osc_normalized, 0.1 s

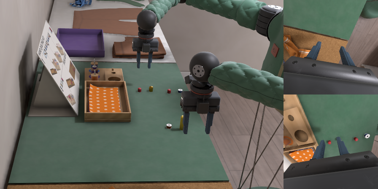R 648 -284 106, 0 0 -100, -99 11 0, 37. L 649 429 181, 0 0 -100, -99 11 0, 59. Camera 1134 1622 891, -22 -88 -43, -97 22 6

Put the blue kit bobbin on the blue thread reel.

[-0.102, 0.058, 0.003, 0.000, 0.000, 0.000, 0.32, -0.001, 0.002, 0.002, 0.000, 0.000, 0.000, -0.07]
